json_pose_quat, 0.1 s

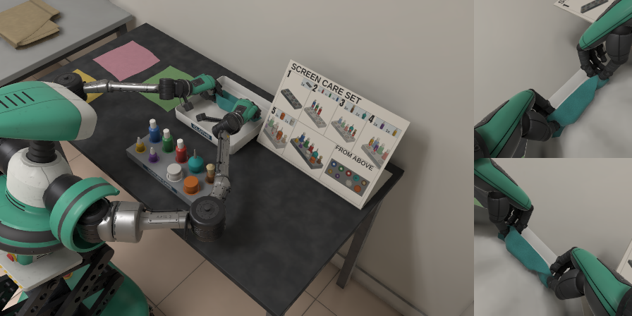R 773 -220 31, 50 7 -86, 83 24 51, 0, tips 16 45 122, 21 59 125, 4 55 124, -12 53 122, -28 55 109. L 789 -74 30, 49 -14 -86, -80 31 -51, 0, tips 15 -41 124, 21 -54 125, 4 -49 125, -13 -47 122, -28 -49 110. Base. Camera -159 -912 1124, 52 41 -75, 62 -78 1
{"right": {"position": [0.773, -0.220, 0.031], "rotation": [0.184, 0.588, 0.764, 0.190], "gripper": 0.000, "thumb": [0.016, 0.045, 0.122], "index": [0.021, 0.059, 0.125], "middle": [0.004, 0.055, 0.124], "ring": [-0.012, 0.053, 0.122], "little": [-0.028, 0.055, 0.109]}, "left": {"position": [0.789, -0.074, 0.030], "rotation": [0.170, -0.550, 0.791, -0.206], "gripper": 0.000, "thumb": [0.015, -0.041, 0.124], "index": [0.021, -0.054, 0.125], "middle": [0.004, -0.049, 0.125], "ring": [-0.013, -0.047, 0.122], "little": [-0.028, -0.049, 0.110]}, "base": [0.000, 0.000, 0.000]}

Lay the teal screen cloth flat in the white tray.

{"right": {"position": [0.767, -0.220, 0.030], "thumb": [0.017, 0.057, 0.117], "index": [0.021, 0.047, 0.121], "middle": [0.004, 0.052, 0.122]}, "left": {"position": [0.784, -0.074, 0.031], "thumb": [0.017, -0.061, 0.115], "index": [0.020, -0.042, 0.120], "middle": [0.005, -0.044, 0.123]}}
